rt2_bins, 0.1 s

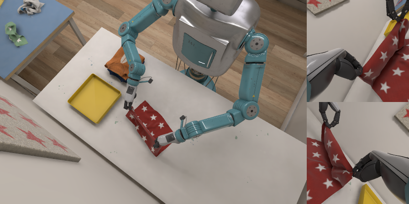R 597 -132 135, 37 5 -93, 89 28 37, 0, tips 15 43 123, 22 54 125, 5 53 124. L 665 126 135, 33 -19 -93, -76 54 -38, 0, tips 16 -46 121, 20 -54 125, 4 -54 124. Base. Camera 777 235 1196, -25 -24 -94, -61 79 -5

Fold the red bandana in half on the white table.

0 122 130 124 128 128 129 255 128 128 128 128 128 128 128 128 128 120 130 124 128 128 129 254 128 128 128 128 128 128 128 128 128 128 128 128
